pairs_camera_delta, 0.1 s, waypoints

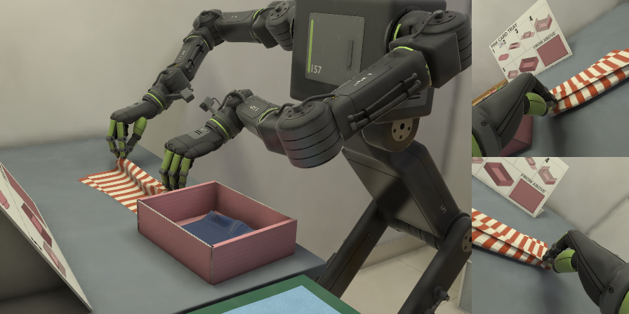R -269 -9 1271, -23 97 2, -77 -17 -62, 0, tips 13 42 124, 23 46 124, 5 50 125, -10 43 56, -22 42 51. L -135 56 1111, -35 92 18, 73 14 67, 0, tips 13 -42 124, 20 -47 125, 4 -51 125, -12 -47 122, -28 -49 109. Base. Camera 438, 3 -95 -31

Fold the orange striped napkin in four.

R: position x=-10 y=-9 z=-13 rotation rx=-0.7 ry=+0.3 rz=+1.0 thumb thumb_x=+6 thumb_y=+29 thumb_z=-14 index index_x=-4 index_y=-13 index_z=-6 middle middle_x=+0 middle_y=-12 middle_z=-7 ring ring_x=+0 ring_y=+0 ring_z=+0 little little_x=+0 little_y=+0 little_z=+0 | L: position x=-8 y=-5 z=-11 rotation rx=-0.6 ry=+0.4 rz=+0.7 grip=+1 thumb thumb_x=+5 thumb_y=-28 thumb_z=-14 index index_x=-1 index_y=+14 index_z=-6 middle middle_x=+1 middle_y=+7 middle_z=-3 ring ring_x=+0 ring_y=+0 ring_z=+0 little little_x=+0 little_y=-1 little_z=+0 | base forward=-1 left=+0 turn_left=+0.0
